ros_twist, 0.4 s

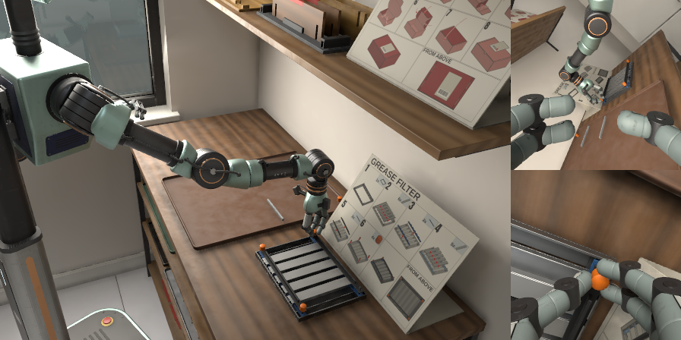R 568 -551 46, 0 -4 -100, 100 9 0, 4, tips 0 -11 145, 12 9 145, -12 11 146. L 353 48 254, 5 -100 -1, -63 -2 -78, 33, tips 0 26 129, 12 -24 130, -12 -24 130. Base. Camera -358 -1225 974, 60 60 -53, 72 -69 2

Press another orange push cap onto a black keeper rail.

right_twist: {linear: {x: 0.000, y: 0.000, z: 0.006}, angular: {x: 0.00, y: 0.00, z: 0.00}}
right_gripper: {position: 0.003}
right_thumb: {thumb_x: 0.000, thumb_y: -0.028, thumb_z: 0.011}
right_index: {index_x: 0.000, index_y: 0.015, index_z: 0.005}
right_middle: {middle_x: 0.000, middle_y: 0.023, middle_z: 0.009}
left_twist: {linear: {x: 0.001, y: 0.000, z: 0.000}, angular: {x: 0.00, y: 0.00, z: 0.00}}
left_gripper: {position: 0.033}
left_thumb: {thumb_x: 0.000, thumb_y: 0.000, thumb_z: 0.000}
left_index: {index_x: 0.000, index_y: 0.000, index_z: 0.000}
left_middle: {middle_x: 0.000, middle_y: 0.000, middle_z: 0.000}
cmd_vel: {linear: {x: 0.000, y: 0.000}, angular: {z: 0.000}}
